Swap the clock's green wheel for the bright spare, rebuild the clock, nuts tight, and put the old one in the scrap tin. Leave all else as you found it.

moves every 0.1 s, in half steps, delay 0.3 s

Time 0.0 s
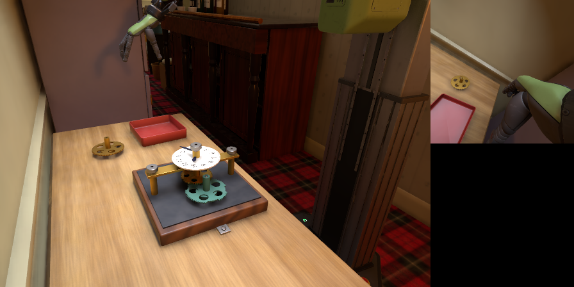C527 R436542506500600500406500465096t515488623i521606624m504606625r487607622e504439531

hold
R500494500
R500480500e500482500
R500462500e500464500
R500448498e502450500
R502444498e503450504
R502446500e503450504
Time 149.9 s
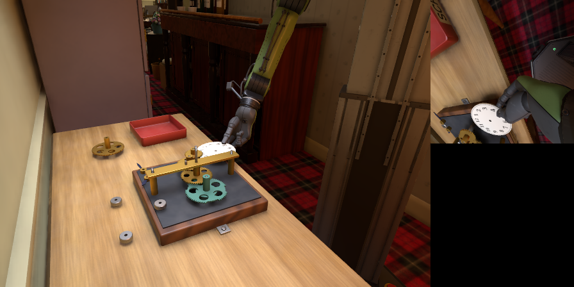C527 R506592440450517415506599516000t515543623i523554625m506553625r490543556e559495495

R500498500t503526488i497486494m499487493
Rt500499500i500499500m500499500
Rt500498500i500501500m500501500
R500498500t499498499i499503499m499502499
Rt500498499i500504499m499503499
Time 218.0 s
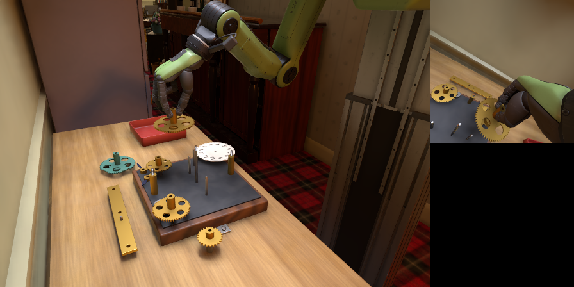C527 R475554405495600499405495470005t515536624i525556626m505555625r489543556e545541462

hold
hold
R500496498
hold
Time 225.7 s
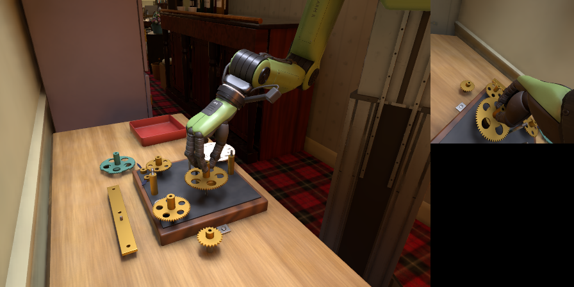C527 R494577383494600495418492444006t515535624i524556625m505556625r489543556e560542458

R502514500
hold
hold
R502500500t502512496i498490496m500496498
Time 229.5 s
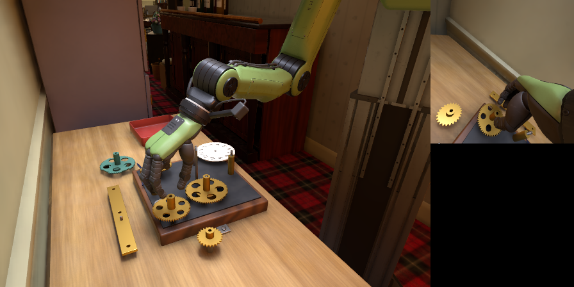C527 R477578364496600497418495444028t515525624i524568625m506568625r490540566e546540436

hold
R498512500
R498524500
R500530498500498500500
R500526498
R500516500
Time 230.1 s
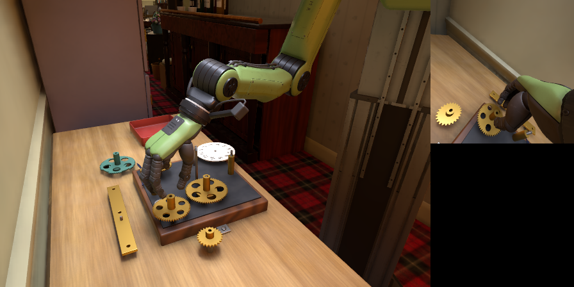C527 R477579365496600497418495444028t515525624i524568625m506568625r490540566e546540436

hold
hold
hold
hold
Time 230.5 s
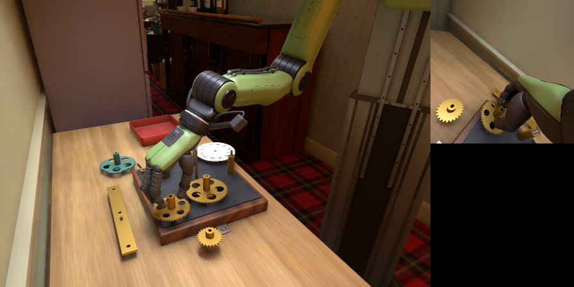C527 R477584364496600497418495443028t515525624i524568625m506568625r490540566e547540436

Rt500504500i500497500m500496500
Rt500505500i500496500m500495500
Ri500496500m500495500
Rt500504500i500496500m500495500
Rt500504500i500496500m500495500
Rt500504500i500496500m500495500
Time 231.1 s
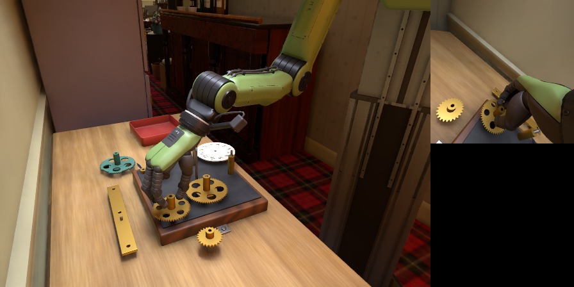C527 R477584365496600497418495443021t515529624i524565625m506565625r490540566e547540436

Rt500504500i500496500m500494500
Rt500504500i500496500m500494500
Rt500499500i500495500m500494500
Rt501504498i499499499m500498498
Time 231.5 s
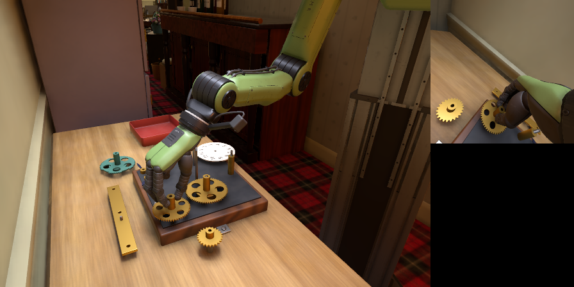C527 R477584365496600497418495443012t515533624i524560625m506559626r490540566e547540436

Rt501511496i499497498m499497497r500500498
Rt502519494i499496498m499496496r500500497
Rt501516495i499494498m499494497
Ri499493498m500493497r500500497
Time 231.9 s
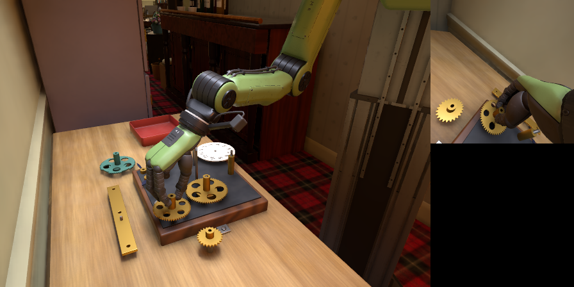C527 R477584365496600497418495443009t515533624i524558625m506555626r490540566e547540436

Rt500510497i498493498m500494497r500500497
R500488500t500507498i499494498m500495498
R502476500500502500500r500500497
R503460508500504500500i499495498
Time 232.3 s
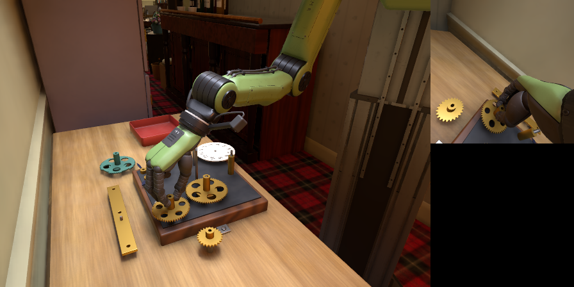C527 R477584365496600497418495443006t516537624i524559625m506556625r490540562e547540436

R508448519500506500500t500509497r500501497
R513442538500508500500t500511496
R521442553500512500500t500512496i498494498m500494497r500501498
R524440564500516500500t500513496i498493498m500493497r500501499
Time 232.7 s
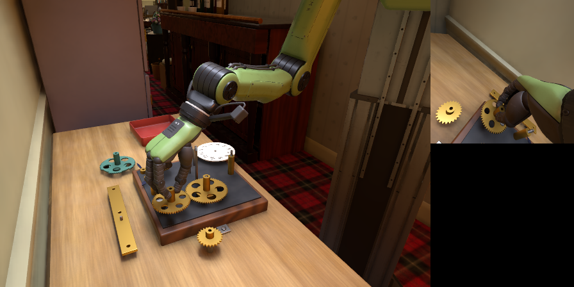C527 R477578366496600497417495444007t515536624i524558625m506556625r490540559e547540437

R526438568500518500500
R526442568500520500500r499501499
R524452568500520500500t500513495
R522468561502518500500
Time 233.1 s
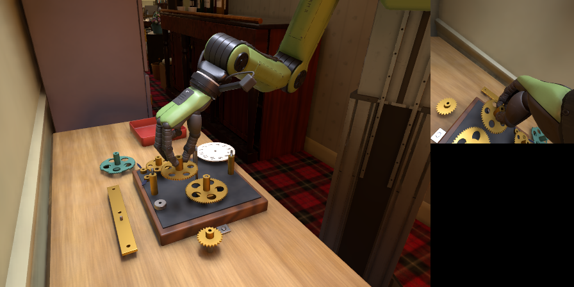C527 R481566377495600497412494452006t515536624i523559625m506556625r490542557e547541446

R519484553502514498500
R515496540502510498500
R511502528500506500500
R506504515
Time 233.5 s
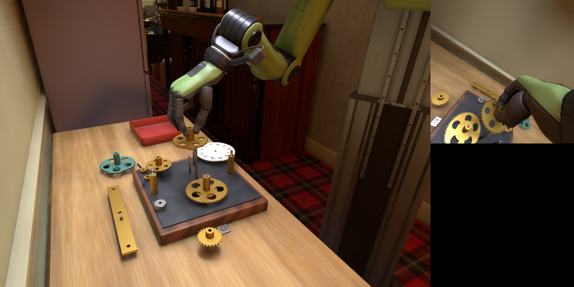C527 R486557390495600498407494464006t515536624i523559625m506556625r489543556e546539459

R501502504
hold
hold
hold
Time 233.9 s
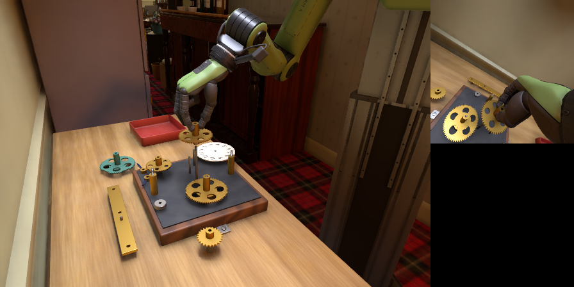C527 R488558395495600498405494468006t515536624i523559625m506556625r489543556e546537466

R502502500498500502500
R502504500496498503500
R502504500t499512496
R502504500498498502500
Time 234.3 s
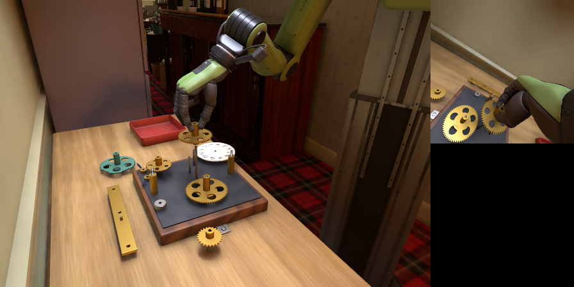C527 R488558395495600498406494468006t515536624i523559625m506556625r489543556e546537466

R500506500498498502500
R500508500
R500508500500498500500
hold
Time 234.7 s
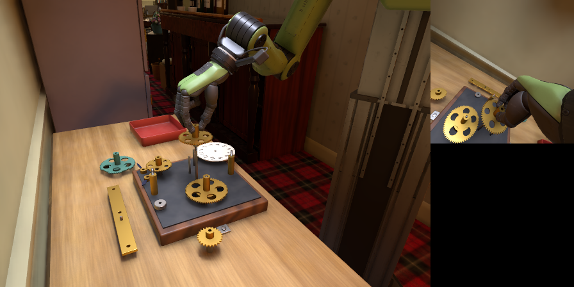C527 R488559395493600495406492467006t515536624i523558625m506556625r489543556e547537468

hold
hold
hold
hold
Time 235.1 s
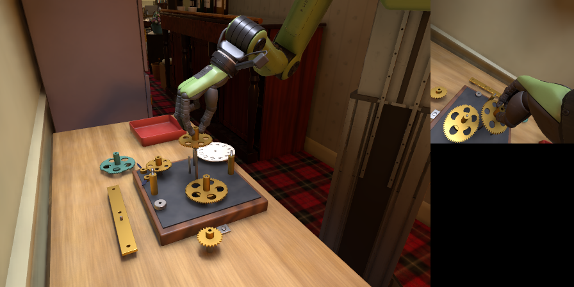C527 R488561395493600495406492466006t515536624i523558625m506556625r489543556e548537469

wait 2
R502508498500498500500
R502522500500496500500
R502534500500494500500
R500542500500494500500
R500546500500492500500
